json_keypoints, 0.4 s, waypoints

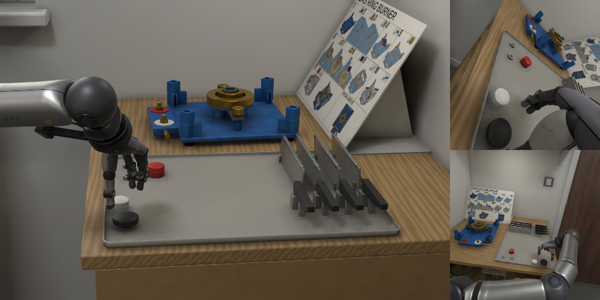R 429 -460 63, 1 -1 -100, 50 87 0, 68, tips 12 -1 105, 20 80 106, 6 80 106, -8 34 55. Base. Camera 446 -1548 549, 12 93 -36, 99 -12 2
{"arm": {"points": [428.3, -459.6, 183.4, 407.2, -498.7, 63.5, 451.0, -422.3, 63.2], "thumb": [12.5, -1.0, 104.7], "index": [19.9, 79.9, 105.7], "middle": [5.5, 79.5, 105.9], "ring": [-8.2, 33.7, 55.2]}, "base": [0.0, 0.0, 0.000]}

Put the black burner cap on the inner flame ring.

{"arm": {"points": [429.5, -459.4, 176.8, 408.4, -496.0, 56.9, 450.1, -423.3, 56.7], "thumb": [12.5, 2.0, 104.7], "index": [19.9, 76.9, 105.7], "middle": [5.5, 76.5, 105.9], "ring": [-8.3, 33.7, 54.8]}, "base": [0.2, 0.0, 0.000]}
